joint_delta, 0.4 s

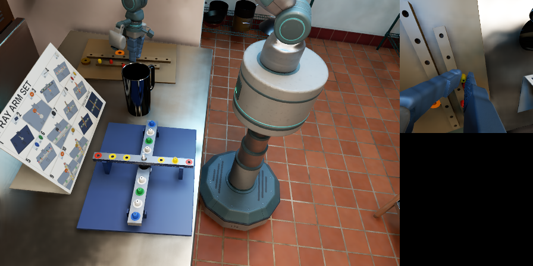R joints 6 51 93 15 35 1, 640 -25 971, 5 15 -99, 33 93 16, 12. Torso joints 342. Base. Camera 266 1017 1777, 2 -65 -76, -98 -15 10

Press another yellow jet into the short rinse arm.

R487381582490541488497
